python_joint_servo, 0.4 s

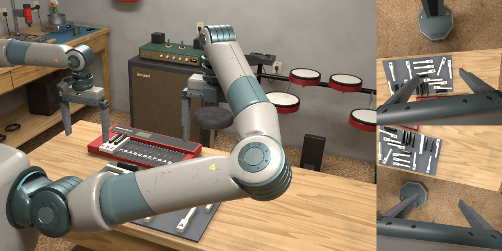R joints 165 72 -128 110 -58 115 -142, 387 -480 1272, 0 0 -100, 0 -100 0, 128. L joints 112 14 -91 100 -69 91 -94, 522 -19 1138, 0 0 -100, 0 100 0, 128. Torso joints 710. Base. Camera -534 -721 1776, 85 28 -44, 33 -94 2
right.servo_j([2.877, 1.252, -2.231, 1.914, -1.019, 2.013, -2.484])
right.gripper.move(0.128)
left.servo_j([1.948, 0.253, -1.581, 1.749, -1.198, 1.589, -1.644])
left.gripper.move(0.128)
torso.move(0.710)
base.move(0.000, 0.000, 0.000)

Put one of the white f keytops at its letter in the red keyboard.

right.servo_j([2.878, 1.252, -2.231, 1.915, -1.017, 2.013, -2.482])
left.servo_j([1.949, 0.254, -1.580, 1.752, -1.197, 1.589, -1.642])
base.move(0.037, -0.013, -0.240)
